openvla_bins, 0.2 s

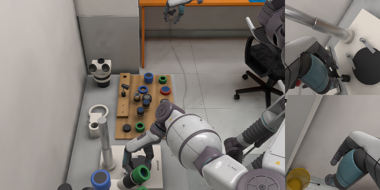R 166 -436 1636, -17 68 71, -97 -24 -1, 15, tips 22 33 154, 23 83 155, 9 55 93. L -14 285 1066, 2 97 24, 100 -4 8, 14, tips 21 -38 153, 33 -73 154, 9 -73 154. Base. Camera 1893, 0 -71 -70

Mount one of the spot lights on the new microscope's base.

128 128 128 128 128 128 32 128 128 128 128 128 128 128 128 128 128 128 128 128 128 128 33 127 134 130 129 124 129 128 125 129 128 128 128
